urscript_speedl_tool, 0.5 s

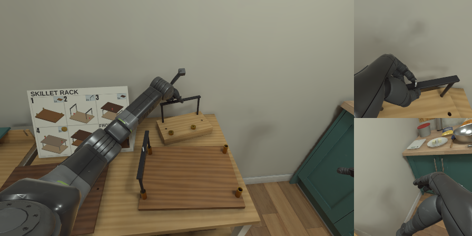R 450 350 252, -22 58 79, 96 0 27, 96, tips 15 -12 123, 21 106 124, 4 106 125, -13 107 122, -28 104 102. L 16 460 724, 56 79 26, 42 0 -91, 3, tips 14 -33 124, 16 -59 125, 7 -44 65, -10 -40 58, -21 -40 53. Base. Head 30 38. Camera 1135, 0 62 78, 100 0 0

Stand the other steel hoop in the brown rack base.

speedl(in_tool([0.000, 0.000, -0.001, 0.00, 0.00, 0.00]), a=5) # right
rq_move(0) # right
set_thumb([0.000, 0.000, 0.000]) # right
set_index([0.000, 0.000, 0.000]) # right
set_middle([0.000, 0.000, 0.000]) # right
set_ring([0.000, 0.000, 0.000]) # right
set_little([0.000, 0.000, 0.000]) # right
speedl(in_tool([0.072, 0.059, -0.081, -0.19, 0.00, 0.23]), a=5) # left
rq_move(255) # left
set_thumb([0.001, -0.014, -0.006]) # left
set_index([0.002, 0.016, -0.008]) # left
set_middle([0.000, -0.002, -0.003]) # left
set_ring([0.000, -0.004, -0.001]) # left
set_little([-0.001, -0.002, -0.002]) # left
set_base([0.000, 0.000, 0.000])
set_head([0.00, 0.00])
